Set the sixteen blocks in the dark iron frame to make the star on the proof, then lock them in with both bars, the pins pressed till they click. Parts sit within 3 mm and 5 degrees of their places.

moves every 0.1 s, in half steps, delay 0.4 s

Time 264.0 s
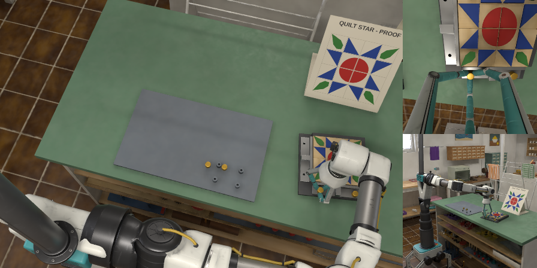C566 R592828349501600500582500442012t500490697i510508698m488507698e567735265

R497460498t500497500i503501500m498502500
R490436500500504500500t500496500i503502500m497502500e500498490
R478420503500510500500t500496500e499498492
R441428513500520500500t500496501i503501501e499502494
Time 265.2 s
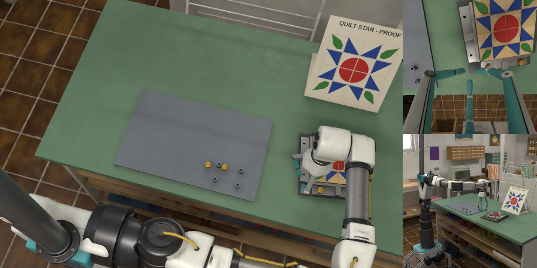C566 R574814353501600500568500427028t500479699i518511699m482510699e567734264

R355498535499544502500
R359498533500544503500e506526584
R366498530502544501500e501522590
R387500526500542500500
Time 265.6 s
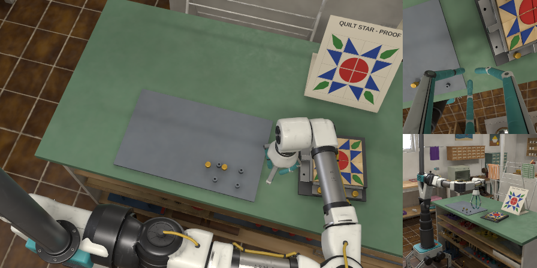C566 R554814358501600500551500414030t500479700i518511699m482511700e569737272

R409502520500538500500
R441506513499526502500
R466508505
R484506501
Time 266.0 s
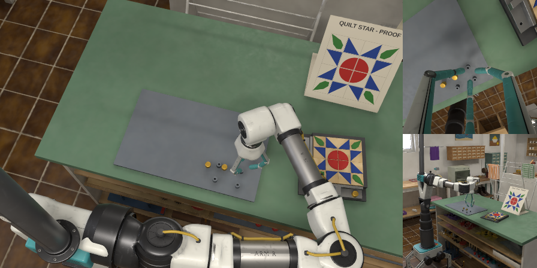C566 R528814364500600500526500403030t500479700i518511699m482511700e570742287

hold
hold
hold
R497506498501514498500
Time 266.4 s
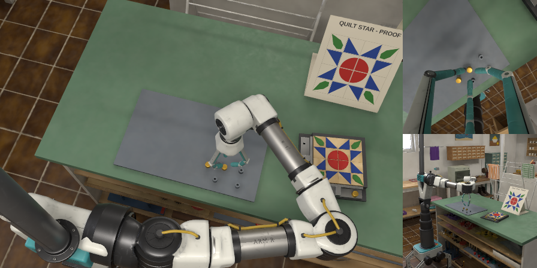C566 R516815367500600499509499400030t500479700i518511699m482511700e569745297

R498514496501528498500
R498522496501532498500
R498528496503526500500
R497536498
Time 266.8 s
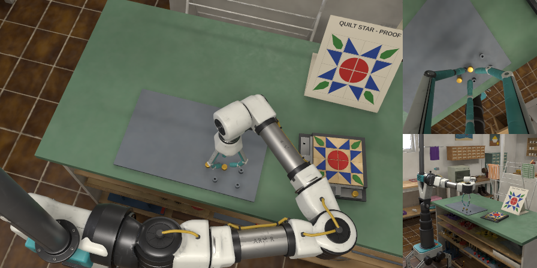C566 R516815367500600499509499400030t500479700i518511699m482511700e569745297

R498542499t500503500i499499501m503498500
R498538499500502500500t500505500i497498501m505497500
R498528499t500505500i496497500m505497500
Rt500505500i495497500m505497500
